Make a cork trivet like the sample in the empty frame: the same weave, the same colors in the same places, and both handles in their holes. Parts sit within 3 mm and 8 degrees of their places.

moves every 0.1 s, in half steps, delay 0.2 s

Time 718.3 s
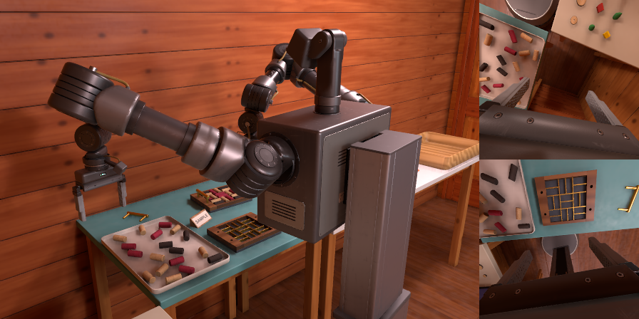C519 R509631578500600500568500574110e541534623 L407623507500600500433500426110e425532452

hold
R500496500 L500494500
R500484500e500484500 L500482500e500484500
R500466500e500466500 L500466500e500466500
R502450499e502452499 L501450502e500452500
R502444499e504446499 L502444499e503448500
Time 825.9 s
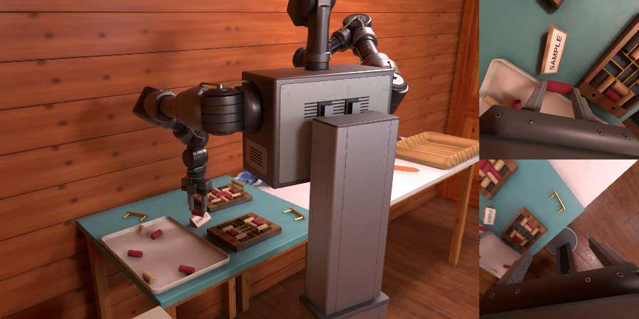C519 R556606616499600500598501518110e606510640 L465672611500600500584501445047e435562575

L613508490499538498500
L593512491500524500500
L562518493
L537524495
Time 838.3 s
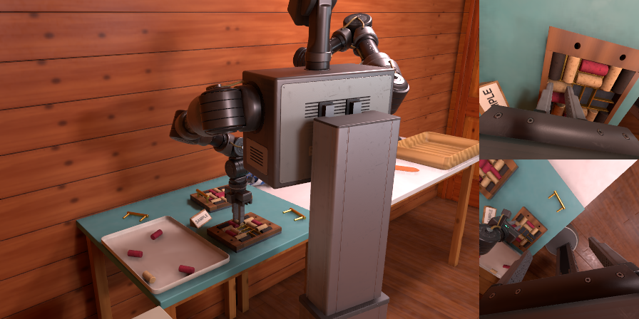C519 R556606616499600500598501518110e606510641 L497684613500600500565500424024e457582582

L494472492502500499532
L483476475
L467488457e452486482
L450498435
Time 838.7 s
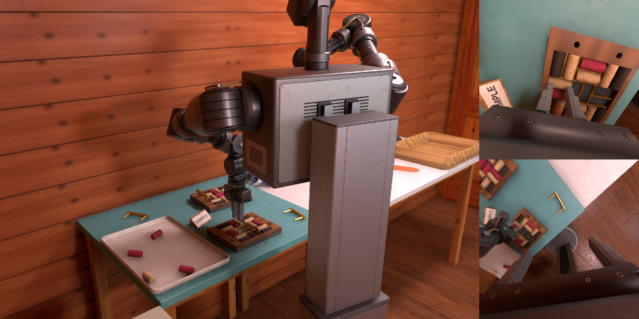C519 R556606617499600500598501518110e606510640 L495680612500600500564500424031e452580581

L434500419
L423500405
L418498396
L417498392498498501500
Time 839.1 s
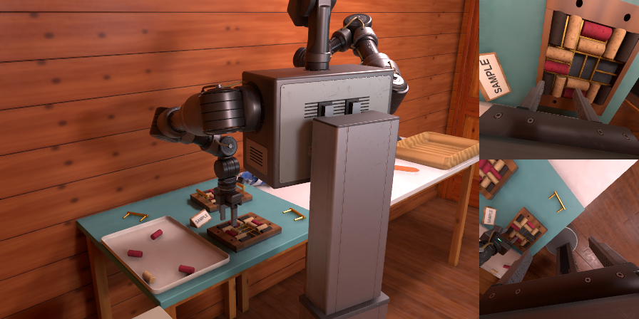C519 R556607617499600500598501518110e606510640 L484679597500600501565500424056e437578573

L416500391
L418500394
L418500394499500498500
L416500393e420484387
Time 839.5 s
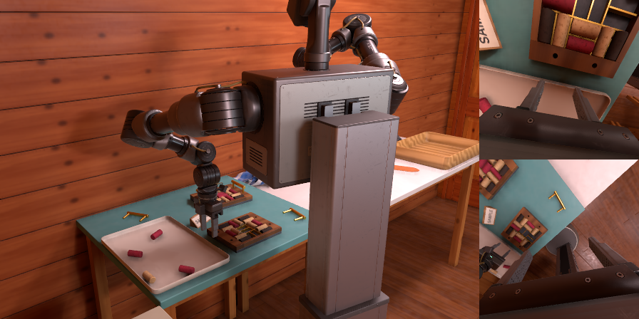C519 R556606616499600500598501518110e606510640 L467679576499600500565501424056e419578556

L414500392
L417500392500498500500
L417500392
L418500394
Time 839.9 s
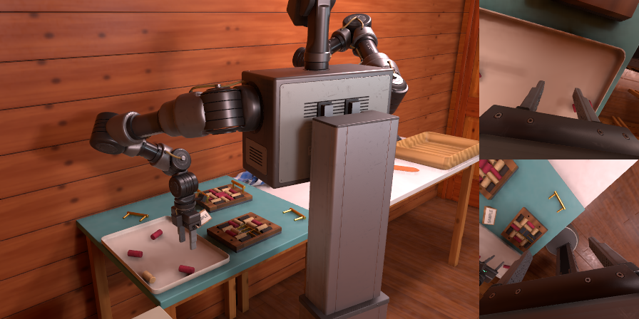C519 R556606616499600500598501518110e606510641 L451679555500600500565500424056e404575532

L421500400
L431500412e481482363
L441500424
L459504446
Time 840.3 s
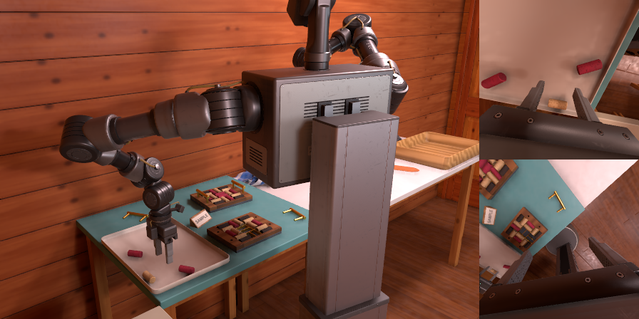C519 R556606616499600500598501518110e606510641 L435679535500600500566500425056e397571504

L472508466
L486510486
L493508495
L500506500
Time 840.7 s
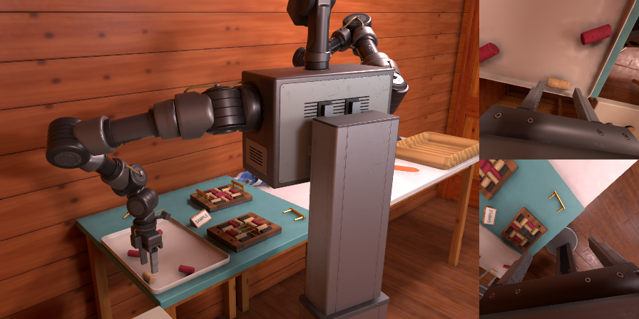C519 R556606616499600500598501518110e606510641 L428680527500600500566500425056e397569492

hold
hold
hold
hold
L500512500
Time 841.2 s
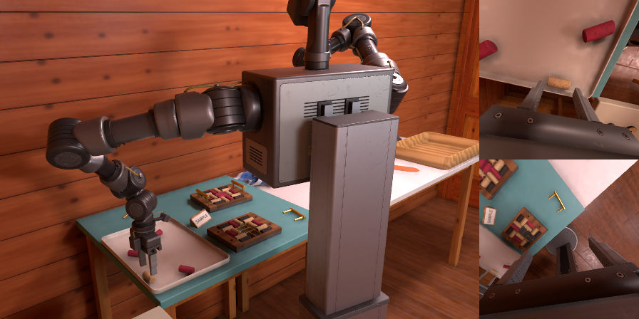C519 R556606616499600500598501518110e606510641 L428681527500600500566500425056e397569492

L499522498
L499526498
L499522498500500500460
L500514500500500500460
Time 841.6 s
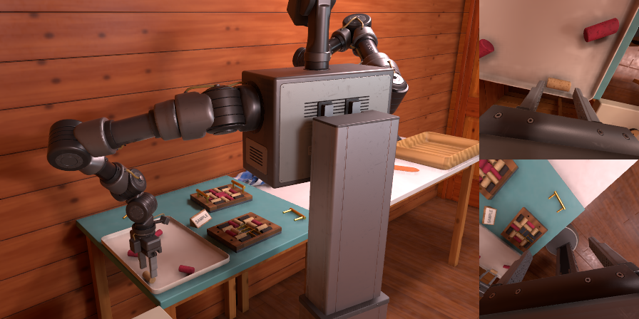C519 R556606616499600500598501518110e606510641 L428684527500600500566500425056e397571493

L500504500500500500460
hold
L500500500500500500490
L500500500500500500490
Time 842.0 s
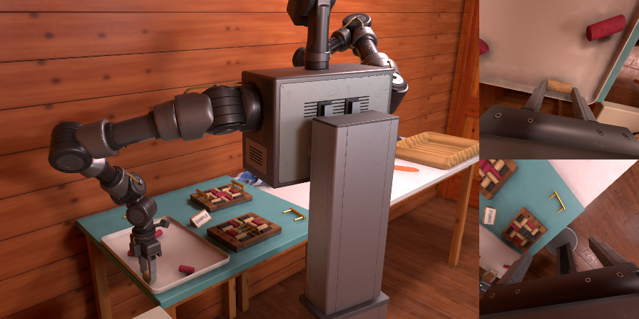C519 R556606616499600500598501518110e606510641 L428686527500600500566500425047e398572494

L500496500500500500490
L501478502
L505458503
L519446513
L533446525
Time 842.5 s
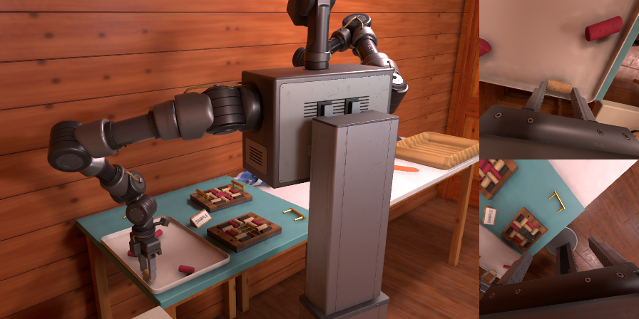C519 R556606616500600500598501518110e606510641 L428682527500600500566500425047e397570493

L554456544
L572466560e502506604
L589480572
L596490579
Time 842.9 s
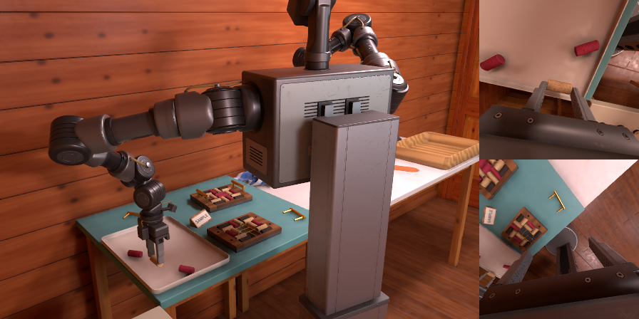C519 R556606616500600500598500518110e606510641 L438673535500600500566500425047e397569503

L603498581
L605500582
L604500580e572522655
L603500581500502500500e583514646
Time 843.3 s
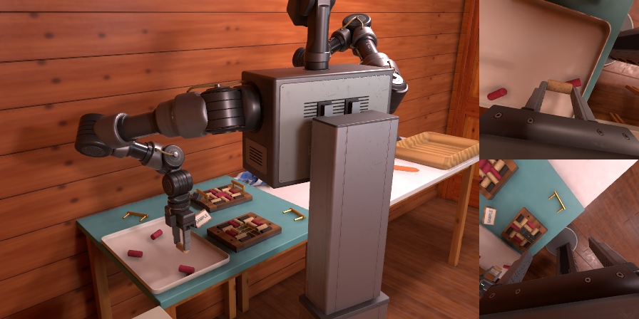C519 R556606616500600500598500518110e606510641 L457672550500600500566500425047e405575533

L601500583
L601500583
L603500581
L600500578
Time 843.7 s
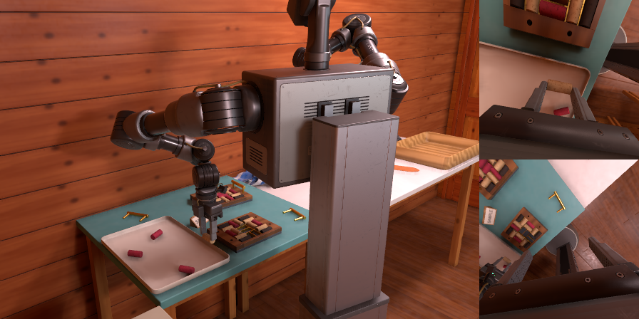C519 R556606616500600500598500518110e606510641 L478672567500600500565500424047e422578560

L600500578
L595502575
L583506567
L568512555e574502540
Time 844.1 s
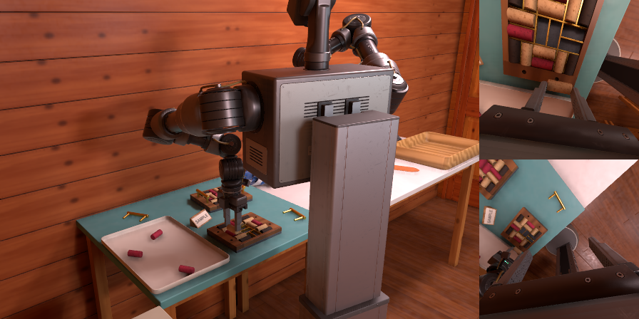C519 R556606616500600500598501518110e606510641 L497672582500600500565500424047e442580576

L546520537e553508524
L526524523
L512520508
L503512503
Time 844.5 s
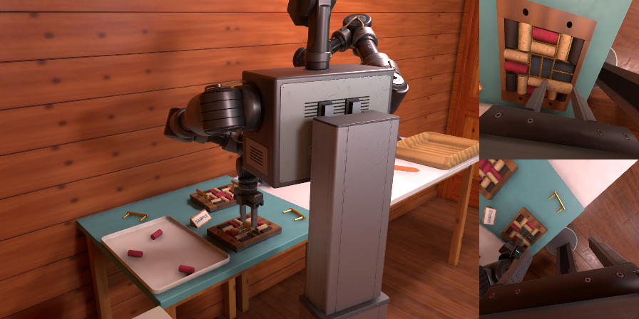C519 R556607616499600500598501518110e606510641 L507675590500600499565500424047e452580581

hold
hold
hold
hold
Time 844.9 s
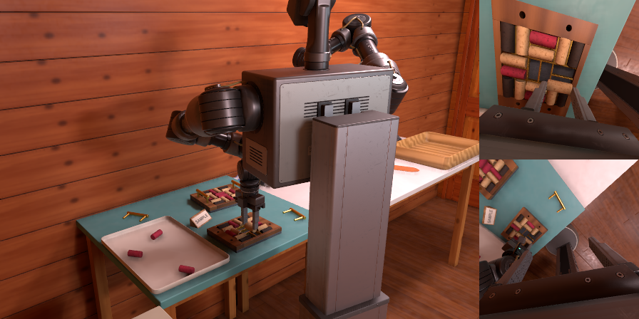C519 R556606616499600500598501518110e606510641 L508678591500600500565500424047e454582581

hold
L500510497
L501518494500502500500
L504524492
L505524493
L503524497
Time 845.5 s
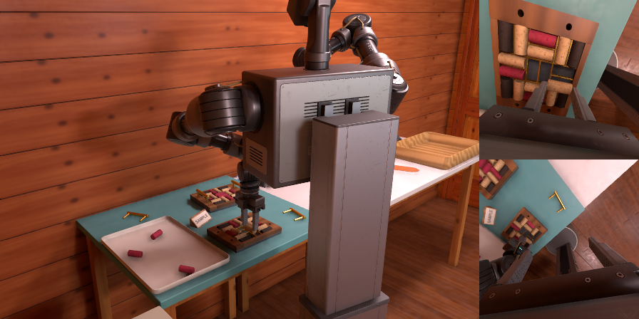C519 R556606616499600500598501518110e606510641 L508680590500600500564500424047e455585580

L500522500
L500518500
L500512500
L500506500
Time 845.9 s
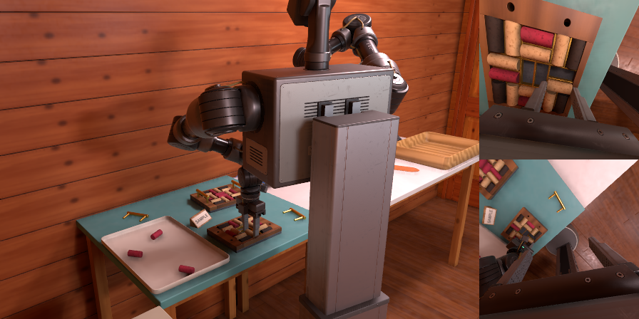C519 R556606616499600500598501518110e606510641 L508684589500600500564500423047e455588579

hold
hold
L500506500500500500510
L500506500500500500508
hold
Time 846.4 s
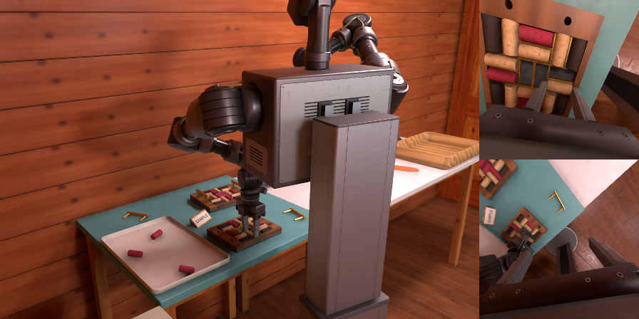C519 R556606616499600500598501518110e606510641 L508685589500600500564500424047e455588579

hold
L502502499
L497488497
L494474492
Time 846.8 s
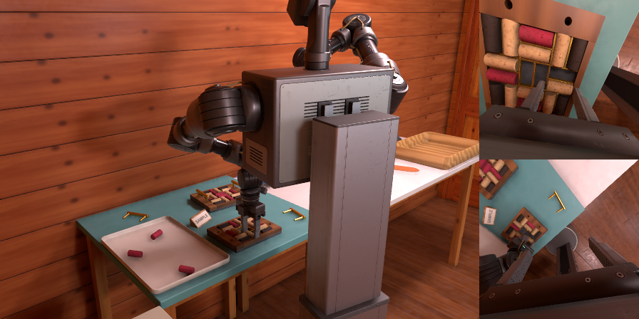C519 R556607616499600500598501518110e606510641 L508685590500600500564499423055e455588579

L477470478501498502500
L459478459501494502500
L436486434500484500500
L419492419500474500500
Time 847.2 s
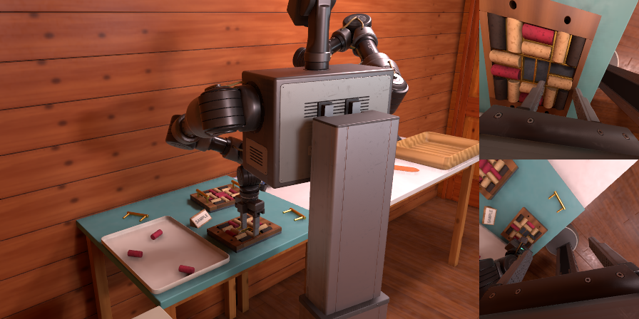C519 R556607616499600500598501518110e606510640 L506681587500600500565500424055e450585578

L407496405500468500500
L403498401500466500500
L402498399499464498500
L402500399497462500500e399496392
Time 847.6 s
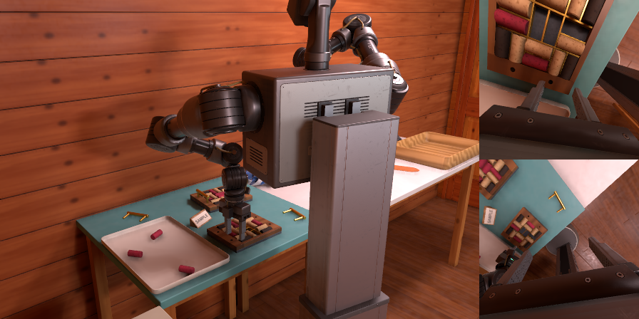C519 R556606616499600500598501518110e606510641 L490679571500600501577501436055e432586565

L403500401498462501500e402488384
L405500402500464500500e411482369
L416500413500474500500e422482367
L429500429500484500500
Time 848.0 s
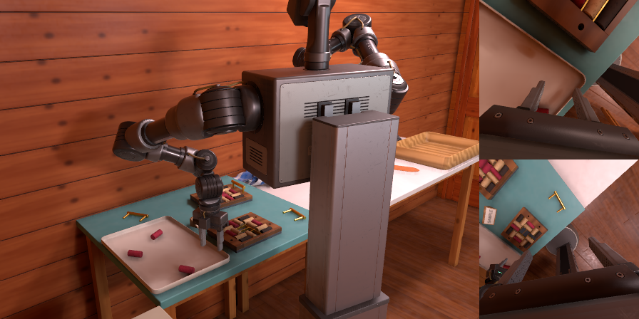C519 R556606616499600500598501518110e606510641 L470679551500600500591500458055e412584542

L450504448
L466508468
L485510484
L495508497
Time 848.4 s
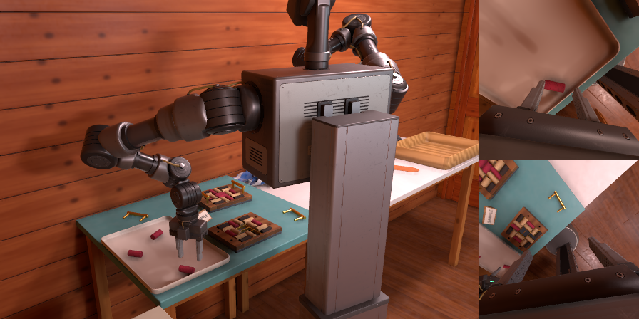C519 R556606616499600500598501518110e606510641 L458679539500600500595500468055e404581525

hold
hold
hold
hold
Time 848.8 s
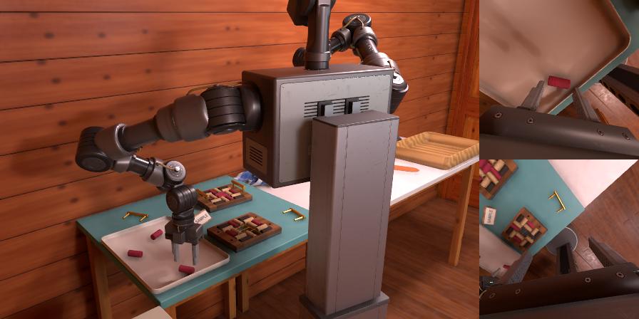C519 R556606616499600500598501518110e606510641 L456681537500600500595500467055e403582521

hold
L500512500
L498524501500498500500
L498528501
L498522501500500500460
L500514500500500500460
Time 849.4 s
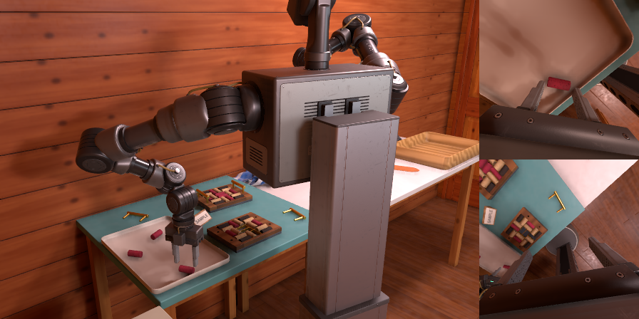C519 R556606616499600500598501518110e606510641 L456684537500600500595500468055e404584520

L502506499500500500460
L502502499500500500490
L500500500500500500490
L500480500500500500490
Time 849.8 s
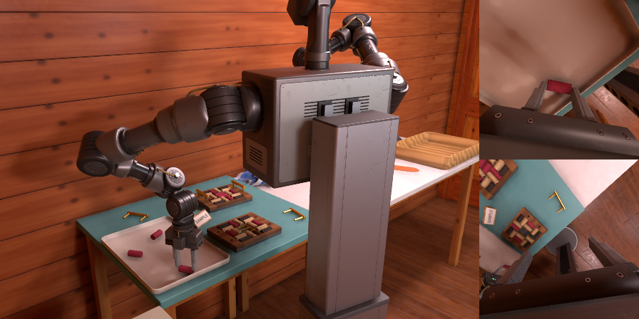C519 R556606616499600500598501518110e606510641 L456686537500600500595500468047e404585520

L504458505
L515444516500502500500
L531446532500506500500e514474574
L553454552498512501500
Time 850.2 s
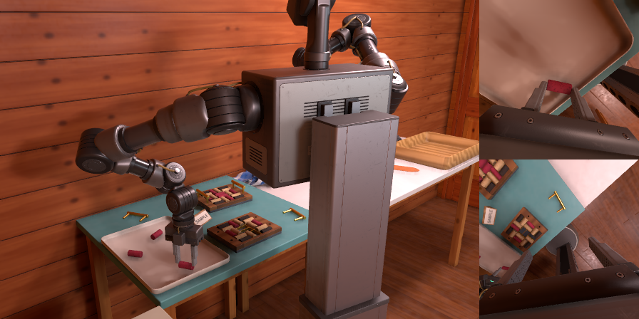C519 R556606616500600500598500518110e606510641 L457679538500600500595500468047e403581522

L571466571498520501500
L584482587498526501500
L591492596500530500500
L595498598500530500500e597500625
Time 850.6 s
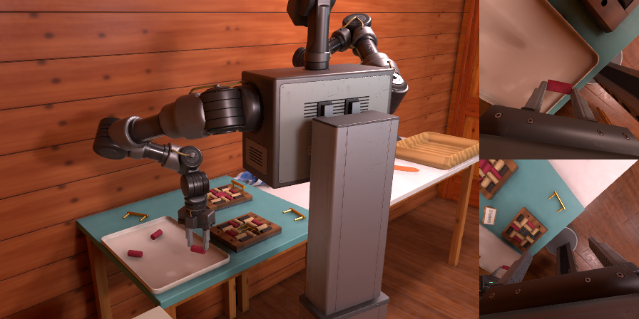C519 R556606616500600500598500518110e606510641 L470672551500600500590500457047e413579547

L597498597500532500500e601498611
L597500597500532500500e602496597
L597500597500532500500e597496581
L595502598502530499500e598496570
